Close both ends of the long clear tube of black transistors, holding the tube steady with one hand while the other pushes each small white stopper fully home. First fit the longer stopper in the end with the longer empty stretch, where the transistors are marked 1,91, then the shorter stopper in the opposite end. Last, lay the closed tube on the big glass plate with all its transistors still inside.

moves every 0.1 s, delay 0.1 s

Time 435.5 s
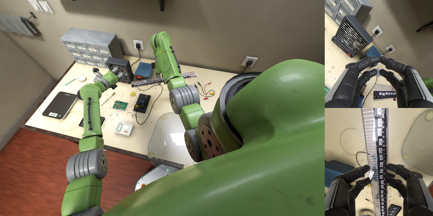C561 R497661389500600500518500402037t517473645i518526645m482527646r482474646e520609316 L436647388525540588569429513000t518508642i518495643m482489646r482509646e441620258 E468560

Ri505451469m506451470r506550470 Li500495502m500505498
Ri505451469m506451470r506550470 Lt500488494i500517490m500523488r500477487
Ri505451469m506451470r506550470 L500502498501500496500t500473484i500536473m500541472r500460471
Ri505451469m506451470r506550470 L500506498502500490500t500466476i500543461m500549457r500451456
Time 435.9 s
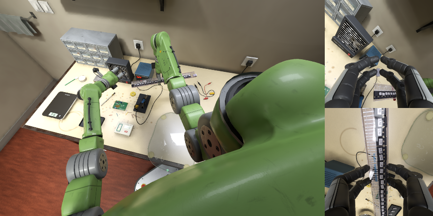C561 R497661389500600500518500402037t517473645i518526645m482527646r482474646e520609316 L436648388526539588567427513000t518507642i518497642m482490646r482508646e441621258 E468560

Ri505451469m506451470r506550470 L500512497503500484500t500474483i500535472m500545465r500455464
Ri505451469m506451470r506550470 L500515497504500479500t500481488i500528480m500538474r500462473
Ri505451469m506451470r506550470 L501517496504500476500t500487492i500520487m500531481r500469481
Ri505451469m505451470r505550470 L500516496504500476500t500494496i500512494m500523488r500477488
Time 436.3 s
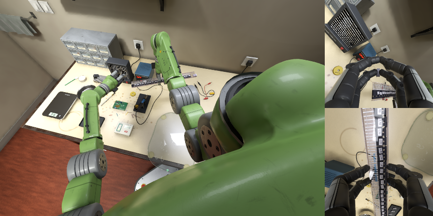C561 R497661389500600500518500402037t517473645i518526645m482527646r482474646e520609316 L437652387534529590549413509000t518506641i518497642m482490646r482508646e439624258 E468560

Ri505451469m505451470r505550470 L501516496504500477500t500500499i500503500m500514494r500486494
Ri505451469m505451470r505550470 L501515497505500478500t500507503i500493504m500504499r500495499
Ri505451469m505451470r505550470 L500512497504499482500t500506502
Ri505451469m505451470r505550470 L500510497503499485500t500504502r500495498
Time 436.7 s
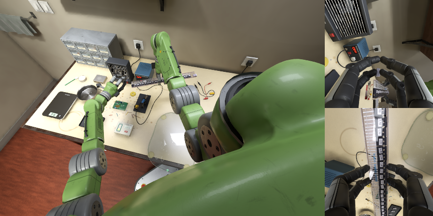C561 R497661389500600500518500402037t517473645i518526645m482527646r482474646e520609316 L437659387540511591519402503001t518511643i518494644m482489647r482509647e437629259 E468560

Ri505451469m505451470r505550470 L501507497502500489500t500489495i500514492m500521489r500479489
Ri505451469m505451470r505550470 L501505498502500492500t500474485i500535475m500539473r500461472
Ri505451469m505451470r505550470 L501503498501500494500t500466476i500544460m500550457r500451456
Ri505451469m505451470r505550470 L501503498501500494500t500474483i500535471m500545465r500455464
